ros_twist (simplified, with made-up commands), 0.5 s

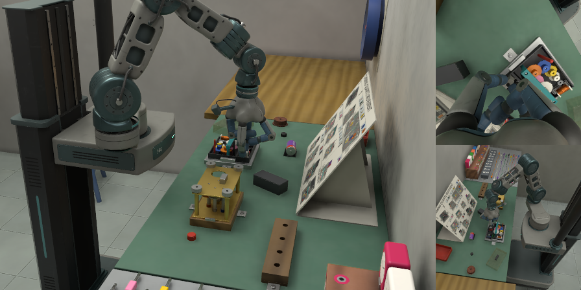R 403 45 50, -1 0 -100, -3 100 0, 8, tips 0 -15 157, -23 0 98, 0 12 158, -21 0 124. Base. Camera 650 -1205 617, -23 89 -40, 97 26 2

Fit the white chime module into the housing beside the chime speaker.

twist: {linear: {x: 0.000, y: 0.000, z: 0.002}, angular: {x: 0.00, y: 0.00, z: 0.00}}
gripper: {position: 0.007}
thumb: {thumb_x: 0.000, thumb_y: -0.001, thumb_z: 0.005}
index: {index_x: 0.000, index_y: 0.000, index_z: 0.000}
middle: {middle_x: 0.000, middle_y: 0.008, middle_z: -0.005}
ring: {ring_x: 0.000, ring_y: 0.000, ring_z: 0.000}
cmd_vel: {linear: {x: 0.000, y: 0.000}, angular: {z: 0.000}}
